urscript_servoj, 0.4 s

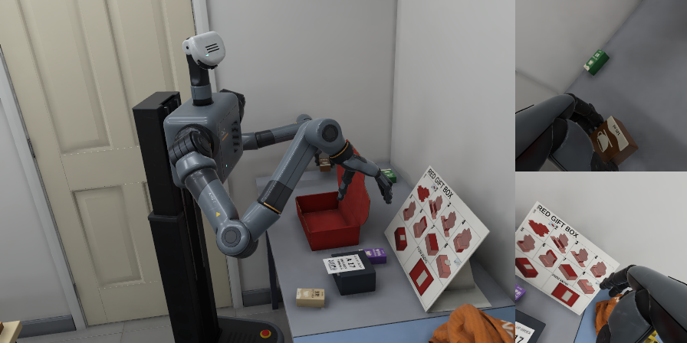R joints 33 40 -9 123 44 -103 27, 561 -216 1146, 0 0 -100, 98 22 -1, 96, tips 17 -13 122, 29 106 123, 6 107 125, -18 107 121. L joints -21 33 29 102 40 -65 -13, 357 617 847, -12 9 -99, -97 -21 10, 43, tips 17 -17 123, 26 -76 124, 6 -76 124, -15 -76 121. Torso joints 715. Base. Camera 601 -1352 1770, -25 87 -43, 97 24 -8
servoj([0.5753, 0.7022, -0.1491, 2.1529, 0.7649, -1.8001, 0.4785]) # right
rq_move(0) # right
set_thumb([0.017, -0.013, 0.122]) # right
set_index([0.029, 0.106, 0.123]) # right
set_middle([0.006, 0.107, 0.125]) # right
set_ring([-0.018, 0.107, 0.121]) # right
servoj([-0.3612, 0.5832, 0.5005, 1.7783, 0.6898, -1.1403, -0.2186]) # left
rq_move(141) # left
set_thumb([0.017, -0.017, 0.123]) # left
set_index([0.026, -0.076, 0.124]) # left
set_middle([0.006, -0.076, 0.124]) # left
set_ring([-0.015, -0.076, 0.121]) # left
set_torso([0.715])
set_base([0.000, 0.000, 0.0000])

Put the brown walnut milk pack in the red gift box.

servoj([0.5729, 0.7026, -0.1468, 2.1544, 0.7650, -1.7986, 0.4775]) # right
set_thumb([0.017, -0.012, 0.122]) # right
set_index([0.029, 0.106, 0.124]) # right
set_ring([-0.018, 0.106, 0.121]) # right
servoj([-0.4625, 0.5976, 0.5327, 2.0330, 0.8206, -1.2687, -0.2845]) # left
rq_move(179) # left
set_thumb([0.018, -0.037, 0.119]) # left
set_index([0.025, -0.064, 0.122]) # left
set_middle([0.006, -0.069, 0.123]) # left
set_ring([-0.015, -0.073, 0.120]) # left
